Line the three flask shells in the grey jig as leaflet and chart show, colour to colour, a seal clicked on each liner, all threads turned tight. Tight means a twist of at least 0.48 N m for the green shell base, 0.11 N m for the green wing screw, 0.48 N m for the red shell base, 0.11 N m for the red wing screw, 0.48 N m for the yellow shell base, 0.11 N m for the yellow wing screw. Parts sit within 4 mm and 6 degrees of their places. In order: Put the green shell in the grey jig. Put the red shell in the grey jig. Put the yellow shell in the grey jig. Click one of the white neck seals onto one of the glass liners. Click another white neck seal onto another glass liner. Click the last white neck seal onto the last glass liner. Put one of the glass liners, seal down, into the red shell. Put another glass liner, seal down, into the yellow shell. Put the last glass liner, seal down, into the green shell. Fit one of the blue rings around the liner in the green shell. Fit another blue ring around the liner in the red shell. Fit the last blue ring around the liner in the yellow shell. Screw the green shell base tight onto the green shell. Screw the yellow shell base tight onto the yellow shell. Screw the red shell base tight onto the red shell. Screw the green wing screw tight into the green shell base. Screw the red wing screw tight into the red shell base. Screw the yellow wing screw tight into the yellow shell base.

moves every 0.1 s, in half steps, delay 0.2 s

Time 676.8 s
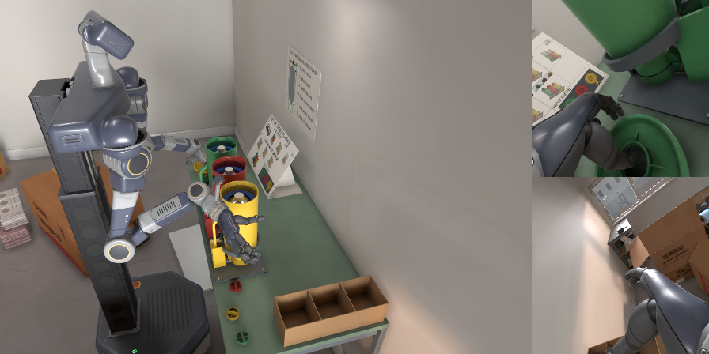C535 R501687444595531495493505400096t516474615i521620615m504620616r488620613l472616594e389710456 L442783639515599494408516535063t515492625i524415626m507414625r490460566l479461560e364703604

Lt500487500i500511500m500512500
Li500511500
Lt500489500i500512500m500512500
Lt500498500i500502500m500504500
Lt501485497i499507498m499506498r500500498l500500499
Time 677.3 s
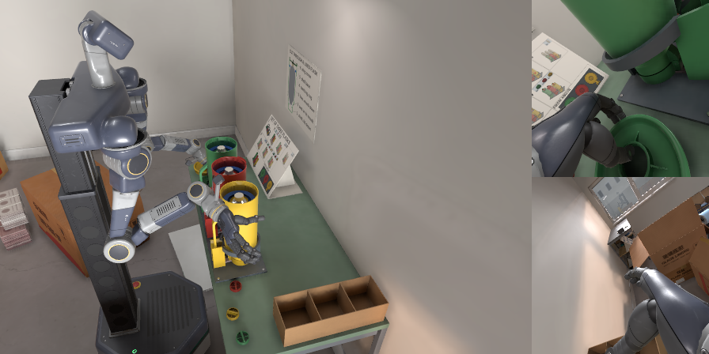C535 R501687444595531495493505400096t516474615i521620615m504620616r488620613l472616594e389710456 L442783639515599495408516535043t515482625i524424626m507424625r490460566l479461560e364703604

Lt503467490i498514496m499513495r500500497l500500497
Lt505456482i498522494m499520492
Lt504458483r500500497l501499497
Lt504457482i498525493m499523491r500500497l501499498
Lt504458483l501499498
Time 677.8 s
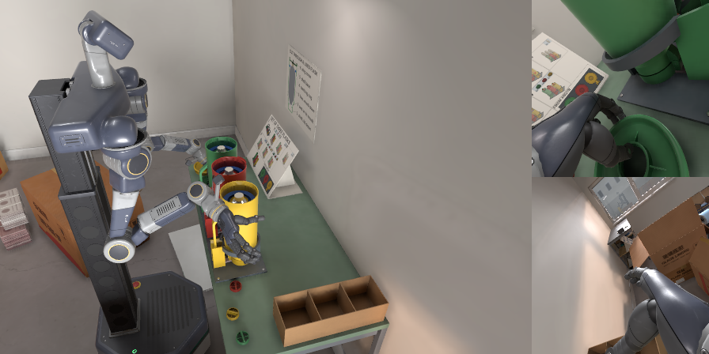C535 R501687444595531495493505400096t516474615i521620615m504620616r488620613l472616594e389710456 L441783639515599495408515535039t515479624i524426625m506425625r490460563l479461557e364703604

Lr500500497l500500498
hold
L499494498r500499497l500500498
L502470499497500499500
L504440502496500498500t504457482r500499498l500499498e481492507
L508410509496500498500e472486512
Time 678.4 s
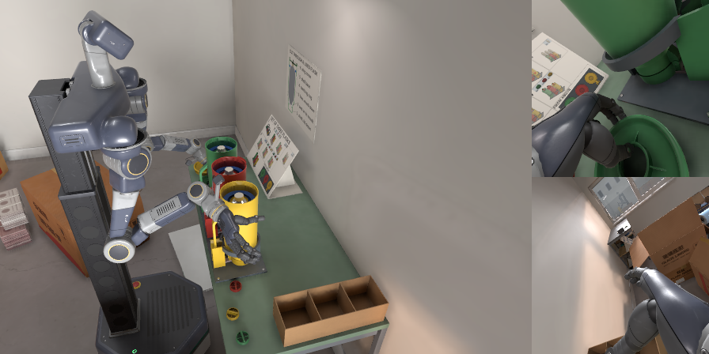C535 R501687444595531495493505400096t516474615i521620615m504620616r488620613l472616594e389710456 L442782639514599495407515535038t515479624i525427625m505426625r490460559l479460554e364703604

L509388511495498499500e474484518
L513380513494496501500m500522492r500499499l500499499
L514380515494494501500
L514380512495494499500
L513380511495492499500m500522492r500499499e485472534
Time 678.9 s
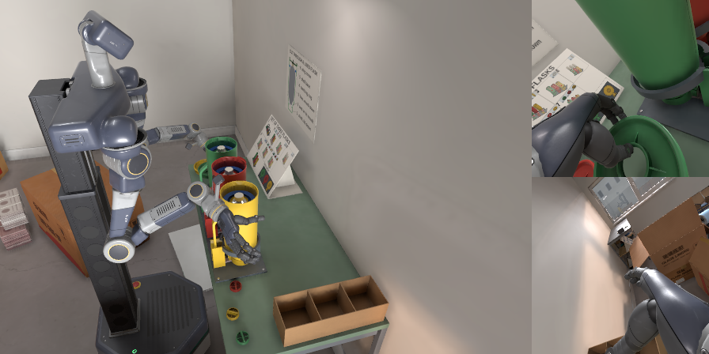C535 R500687444595531495493505400096t516474615i521620615m504620616r488620613l472616594e389710456 L444758641515598491407517533038t514480624i525427625m505426625r490459557l478459552e357700607

L510378506494490501500e486466539
L510378501495488503500e489466537
L510378497497486502500e493466535
L508378490497484502500e494464536
L507380484496480505500e496460540
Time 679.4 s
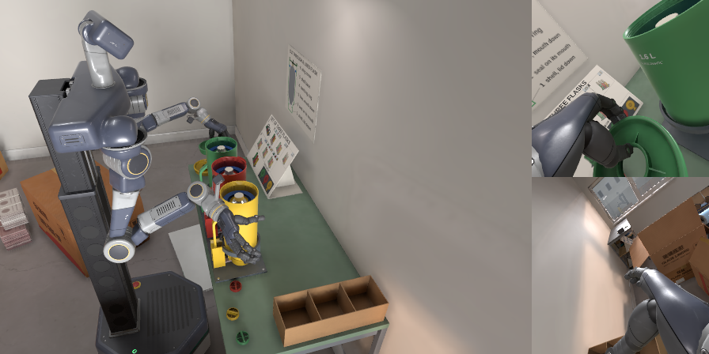C535 R500687444595531495493505400096t516474615i521620615m504620616r488620613l472616594e389710456 L448725644515598488404518524038t514480624i525427625m506426625r490458556l478458551e354692616

L507380477497478507500e500454542
L507382468496474509500e503446545
L508386463496470509500e509440546
L510398454499468510500e514436547
L511410449502464511500e523430547
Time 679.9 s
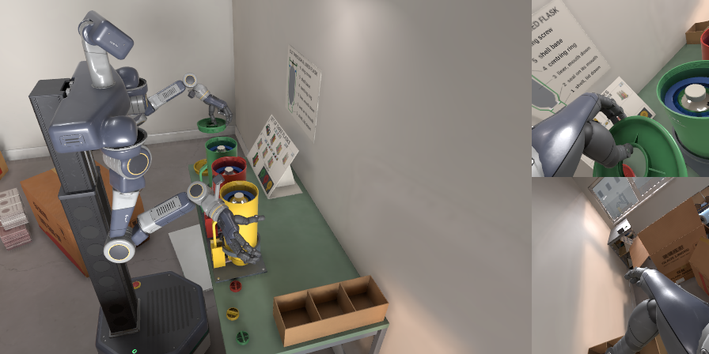C535 R500687444595531495493505400096t516474615i521620615m504620616r488620613l472616594e389710456 L450692639512599488401513504038t514480624i525427625m506426625r490458556l478458551e353680627

L511426444502462511500e536428544
L513440443502460511500e548426541
L517458443505458509500e559426537
L519476442510456508500e574426530
L520498444513454506500e583432523
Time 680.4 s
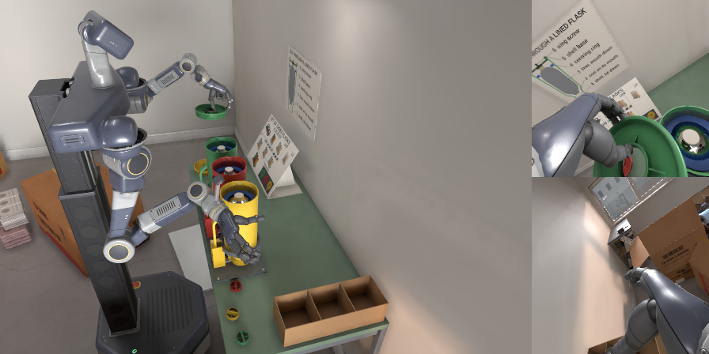C535 R500687444595531495493505400096t516474615i521620615m504620616r488620613l472616594e389710456 L453669626506600493404503471038t514480624i525427625m506426625r490458556l478458551e361661640

L521516446516452504500e599436513
L522546452523454503500t507457482i496524493m500522492e604422503
L520568460526456501500e607414492
L512570477524468502500e592426482
L503560489520480502500e571448479
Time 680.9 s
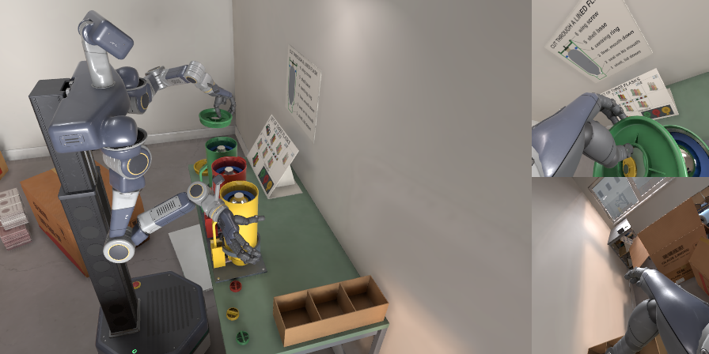C535 R501687444595531495493505400096t516474615i521620615m504620616r488620613l472616594e389710456 L459672612500600509425506434038t514480624i525427625m506426625r490458556l478458551e385641645

L498534497e536470486
L497510499503498501500
hold
hold
L501520497499500505500
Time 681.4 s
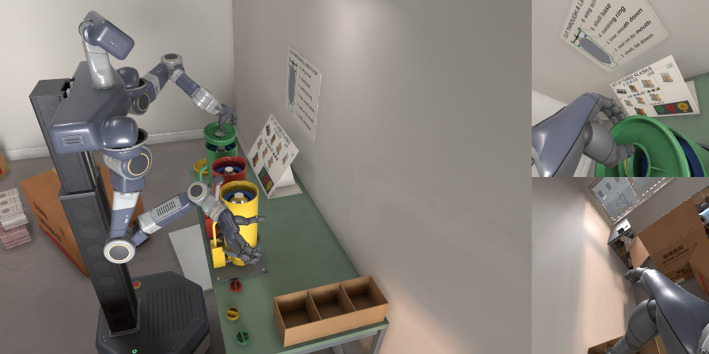C535 R501687444595531495493505400096t516474615i521620615m504620616r488620613l472616594e389710456 L460685610497597523437516424038t516480624i524427625m507426625r490458556l478458551e400629641

L501538497497498511500
L501536497
L501522497499500503500
L501510495
L505500492
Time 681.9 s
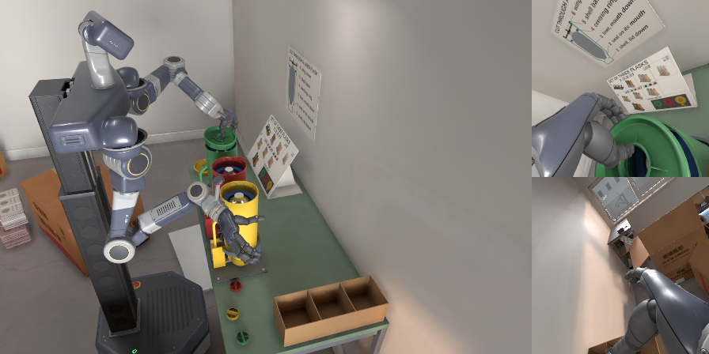C535 R501687444595531495493505400096t516474615i521620615m504620616r488620613l472616594e389710456 L461691610492597522437512423038t516480624i524427625m507426625r490458556l478458551e402632640

L508498490
L508498490499500498500t504456482i497524493
L504502495497500495500
L497504499493500492500
L492506502492500491500e476504507
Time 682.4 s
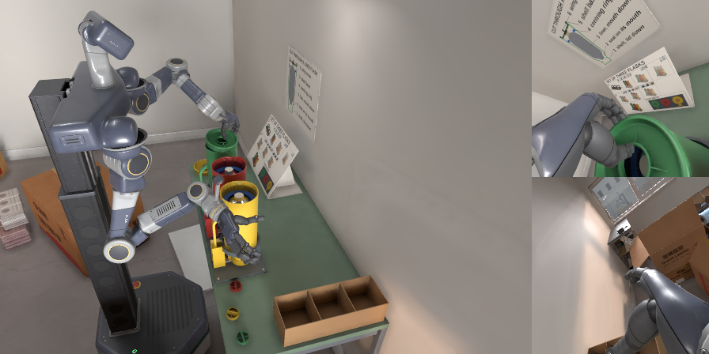C535 R501687444595531495493505400096t516474615i521620615m504620616r488620613l472616594e389710456 L462692608491597522437512423038t516480624i524427625m507426625r490458556l478458551e405633639

Re501500502 L492508502491500489500
L493508504491500489500
L495508503490500487500
L492510502490500487500
L492510502493500488500
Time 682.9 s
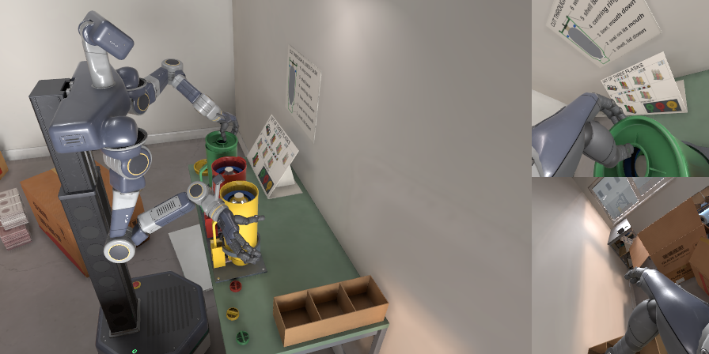C535 R501687444595531495493506400096t516474615i521620615m504620616r488620613l472616594e389710456 L462694608500599515438512423038t515480624i524427625m507426625r490458556l478458551e398635642

L494510501
L494510501499500498500
hold
hold
L499500498
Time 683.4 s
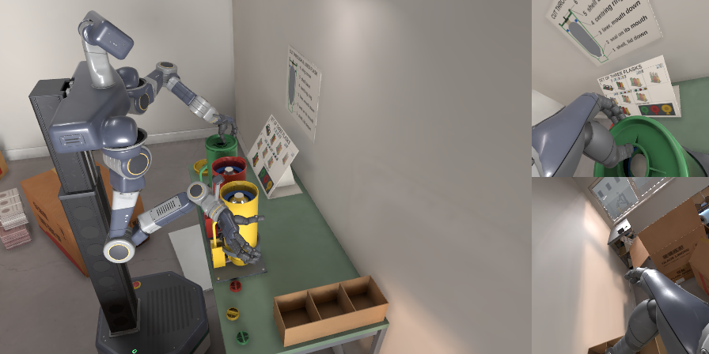C535 R501687444595531495493505400096t516474615i521620615m504620616r488620613l472616594e389710456 L461697609508599509439512422038t515480624i524427625m507426625r490458556l478458551e391639644

hold
hold
hold
Le499518498
Le492548498
Le486568497
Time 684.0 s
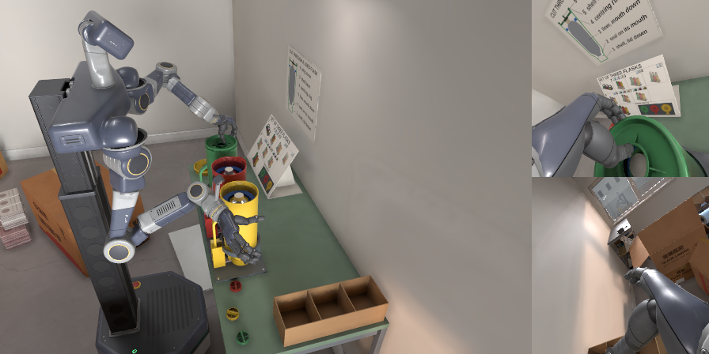C535 R501687444595531495493506400096t516474615i521620615m504620616r488620613l472616594e389710456 L461698609508599509439512422038t515480624i524427625m507426625r490458556l478458551e391639644

Le488574491
Le489576486
Le490574483
Le493574476
Le494570474
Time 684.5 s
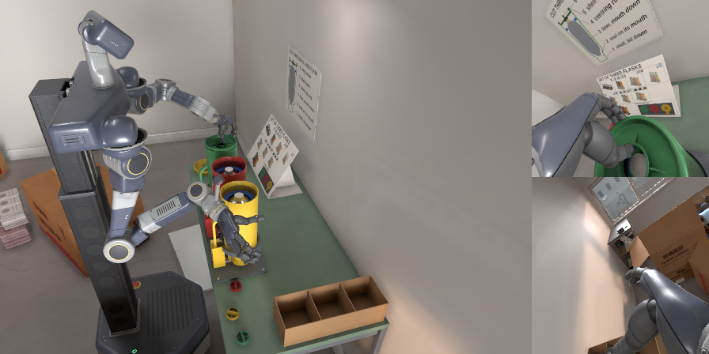C535 R501687444595531495493505400096t516474615i521620615m504620616r488620613l472616594e389710456 L461698609508599509439512422038t515480624i524427625m507426625r490458556l478458551e388656642

L500500496500510500500e485552479
L507500491500530500500
L511500484500554500500
L515502475500580500500e424476513
L513502467500596500500e415464513
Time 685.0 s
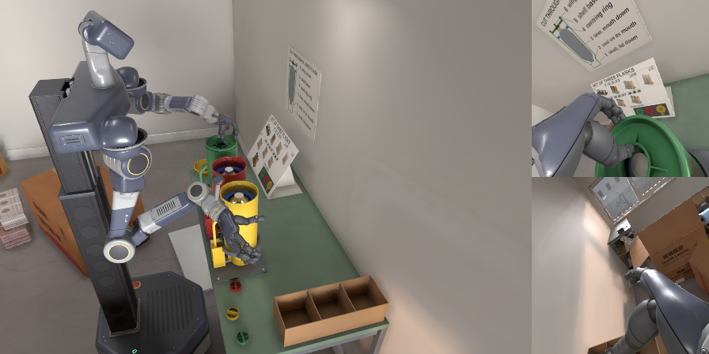C535 R501687444595531495493506400096t516474615i521620615m504620616r488620613l472616594e389710456 L462698608509599508427511432038t516480624i523427625m507426625r490458556l478458551e383670637

L508502463500600500500e427454514
L501502462497596499500e447448513
L496502465497588499500
L492502470499580498500e489476504
L488502472499580498500t502456481e504502500
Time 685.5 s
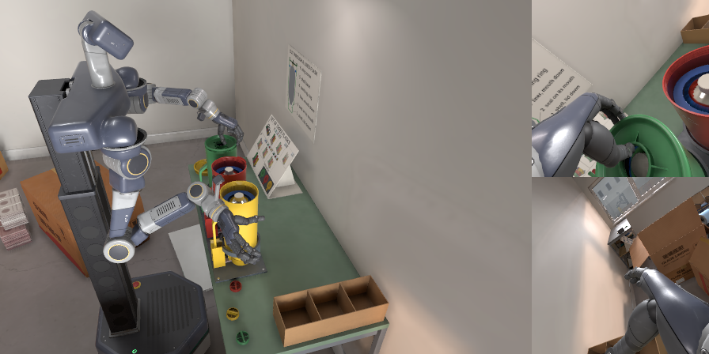C535 R501687444595531495493505400096t516474615i521620615m504620616r488620613l472616594e389710456 L465698599511599499401511511038t517480625i523427625m507426625r490458556l478458551e366660641

L484502473497584499500e518516499
L477502474498588501500
L471502475498594501500
L466502478498600501500
L463500485500602500500e578494502
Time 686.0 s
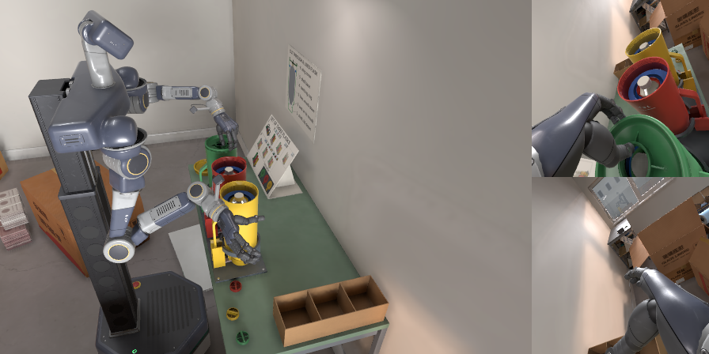C535 R500687444595531495493505400096t516474615i521620615m504620616r488620613l472616594e389710456 L461698591508599491437512577038t516480624i523427625m507426625r490458556l478458551e369659641

L461500493500602500500e583480502
L461500500501602502500e586466500
L460500507501602502500e583466495
L463500515501602502500e584450492
L469500518501594502500t502457482i498524493e575426493
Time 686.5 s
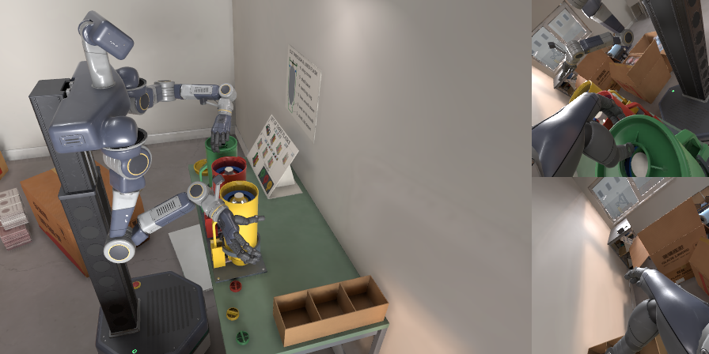C535 R501687444595531495493506400096t516474615i521620615m504620616r488620613l472616594e389710456 L451698589498599488526512596038t516480624i523427625m507426625r490458556l478458551e388657642

L478500518501574502500e562420491
L487500513501548502500t500474493i499513497m500512497e539444491
Re500498500 Lt500498500i499501500m500501500e519474493
L497500502500506500500t500501500i499499500m500499500
Lt500502500i499497500m500498500
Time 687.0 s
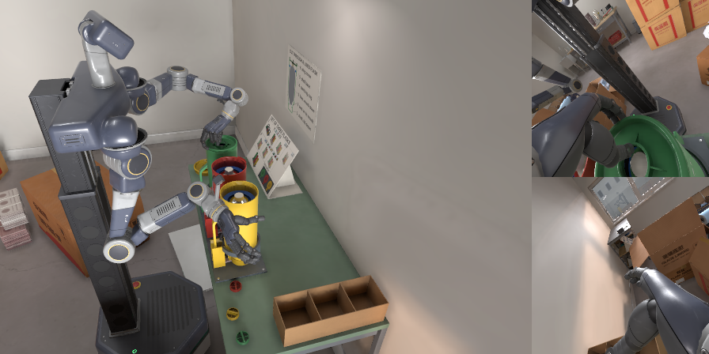C535 R501687443595531495493506400096t516474615i521620615m504620616r488620613l472616594e389710455 L445698593491599492579512560039t516480624i524427625m507426625r490458556l478458551e404641640

Lt500503500i500497500m500497500
Lt500508499i500494500m500494500r500501502l500501501
L499498498t500506500m500493500r500501504l501502503
Lt500502500i500497500m500496500l501502506
L497488499t500505500i500493500m500492500r500501506l500500504e503484501
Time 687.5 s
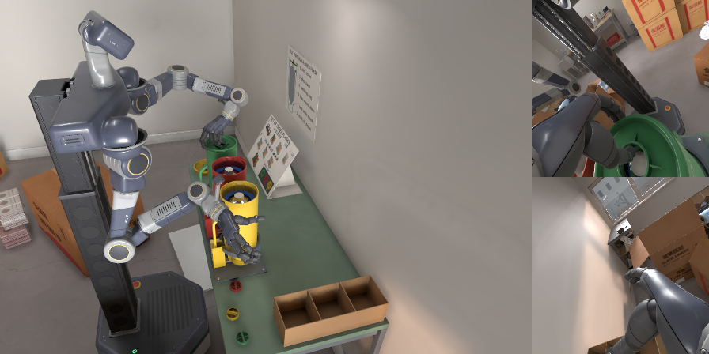C535 R501687444595531495493505400096t516474615i521620615m504620616r488620613l472616594e389710456 L445698593490599492580512559051t516487624i523420626m507420625r490458557l478459551e405640639

Re501500502 L497466499t500513500i500485500m499486500l500501503e502462499
L496460498t500521499i500478499m499479500r500501505l500500502e503458498
L498476497t500520499i500482499m500483500r500500502e505474497
Lr500500502l500500502
hold
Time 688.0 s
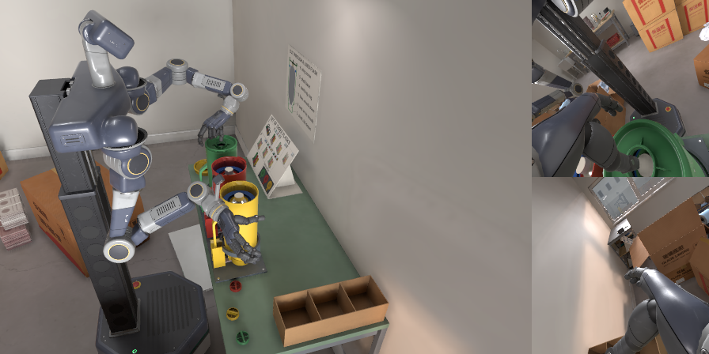C535 R501687444595531495493505400096t516474615i521620615m504620616r488620613l472616594e389710456 L444692593490599493580512559089t515504624i524400625m506400626r490460564l478460557e405634639

hold
Ll501500501
Lt500501500i500497499
Lt500506498i500490496m499495498r500501505l501500502
Lt499514493i499483491m499487493r498491529l501502514
Lt500519487i498480486m498484489r494458548l497481540
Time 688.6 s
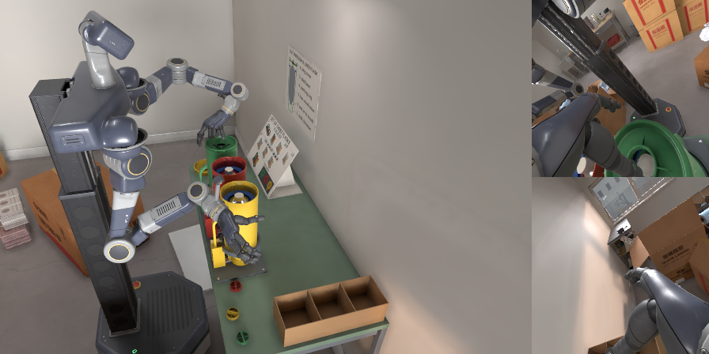C535 R501687444595531495493505400096t516474615i521620615m504620616r488620613l472616594e389710456 L445692593490599492580512559096t515513623i523396625m507394626r490460566l479461559e405633639

Lt503518487i498483486m498485488r496421536l492440540
Lt502511490i498494493m498489491r498420510l489418512
Lt499505495i499495494m499491493r502454494l493435488
Lt499502497r502483493l498468480
Lt498500499r501492495
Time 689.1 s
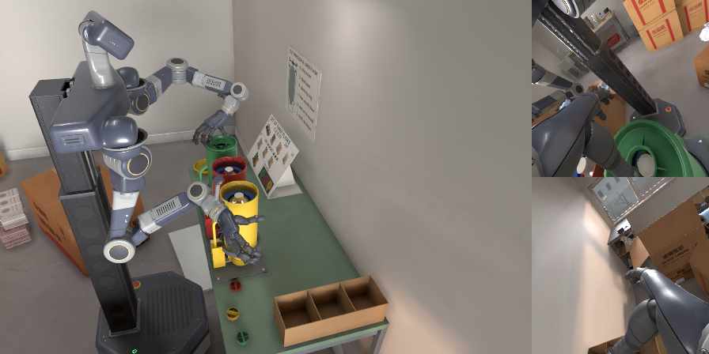C535 R501687444595531495493505400096t516474615i521620615m504620616r488620613l472616594e389710456 L445692593490599492580512559096t517535609i521373610m504375612r486390614l472408605e405633639

Ll500496494e498512501
Re500500500 Le498538501
Le500556500
Le501558497
L499500498503494498500e495546499
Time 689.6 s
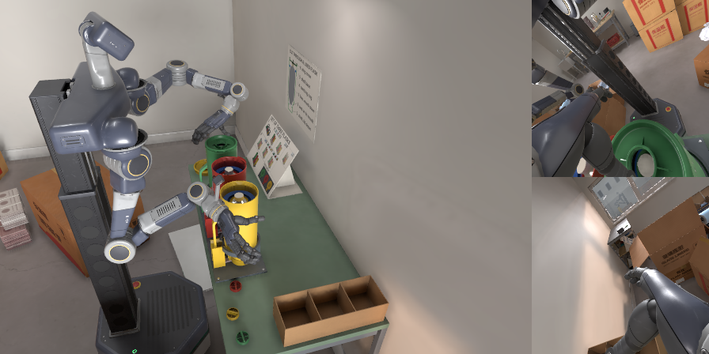C535 R501687443595531495493506400096t516474615i521620615m504620616r488620613l472616594e389710456 L445692593490599492580512559096t515536606i521371607m504369608r487369604l469376584e405637640

L506498494512476488500e482510506
L513498490518456483500e468490512
L522498494513430490500e455496515
L530500499504410495500e445508514
L529504506499400498500e429514514
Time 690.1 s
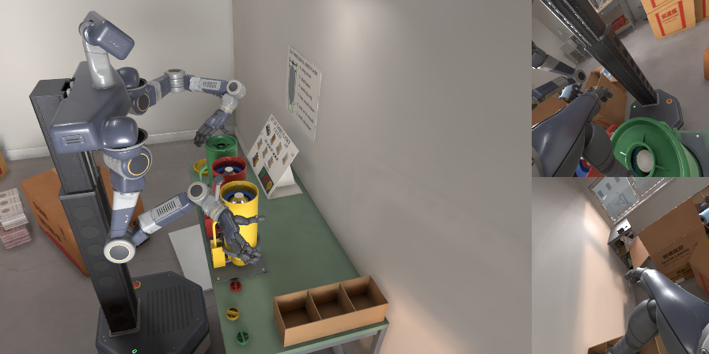C535 R501687444595531495493506400096t516474615i521620615m504620616r488620613l472616594e389710456 L447692593498600499568502573096t515536606i521371607m504369608r487369604l469375583e400644641

L525508511499400498500e421512512
L519510517499400498500e416508508
L511510519499400498500e411500504
L504512519499400498500e413494498
L497512518500402500500e418480495
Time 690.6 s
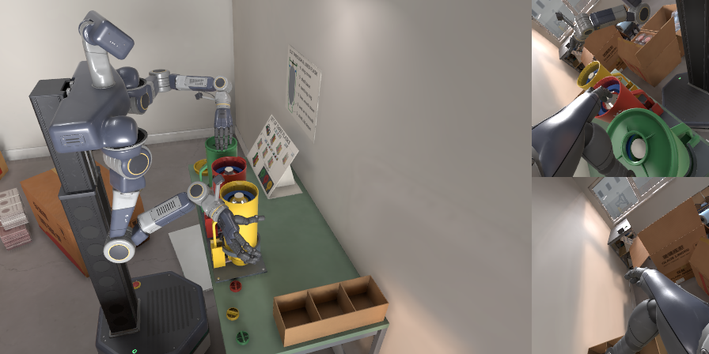C535 R501687444595531495493505400096t516474615i521620615m504620616r488620613l472616594e389710455 L454694595500600501485499599096t515536606i521371607m504369608r487369604l469375583e381646644

L493510516500408500500e429470494
L490510511501414497500e442458493
L491508505501422497500e471444494
L493508500500430500500e496450498
L496508498500436500500e514474501
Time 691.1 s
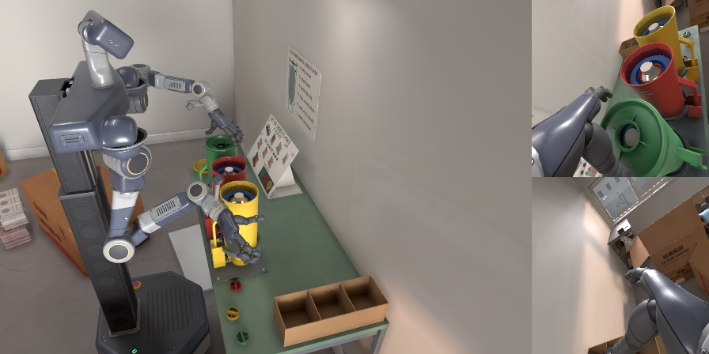C535 R500687444595531495493505400096t516474615i521620615m504620616r488620613l472616594e389710456 L454697600500600500413500550096t515536606i521371607m504369608r487369604l469375583e361639643

L498508497500432500500e526512505
L501506497500424500500
L502504499502418499500
L503504501502410499500
L503506501502408499500e619544497
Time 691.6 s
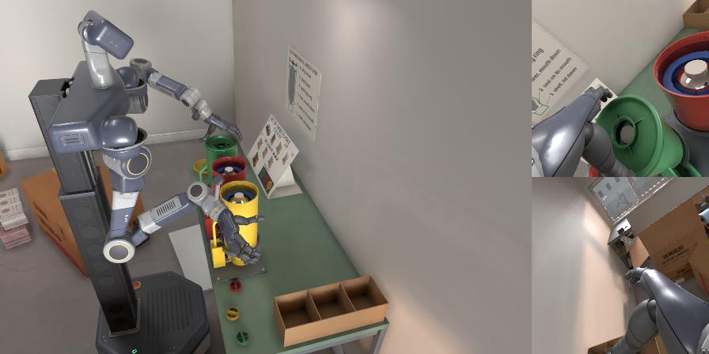C535 R501687444595531495493505400096t516474615i521620615m504620616r488620613l472616594e389710456 L453699600499600499401499486096t515536606i521371607m504369608r487369604l469375583e365637644

L502504499502422499500
L499502498503444501500t500496504i500505504m500506504r500505505l502503505
L497504499501472502500t500488510i500512510m500513510r500512510l503509511
L496504500501492502500r500512510
Lt501495505i500503503m500502502r500504503l501504504
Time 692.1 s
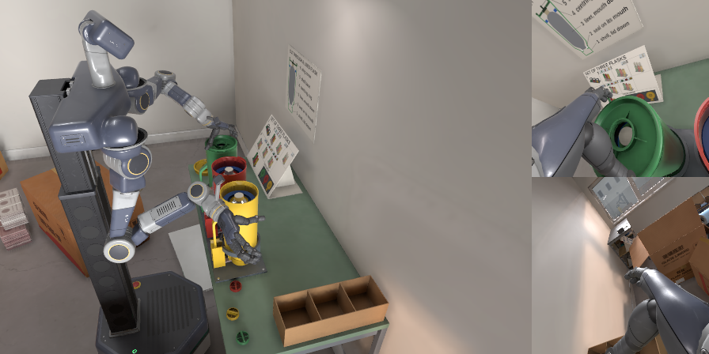C535 R501687444595531495493505400096t516474615i521620615m504620616r488620613l472616594e389710455 L454700600501600500435500424096t515535607i521371608m504370609r487370605l469376584e390648643

L498504501501504502500t501497501i500498497m500496496
L498504501501522502500e475482508
L498502501501546502500t499498500m500498498
L496502500501572502500t499493504i500503502m500503502r500503503l500501500
L493504500500590500500e384462504
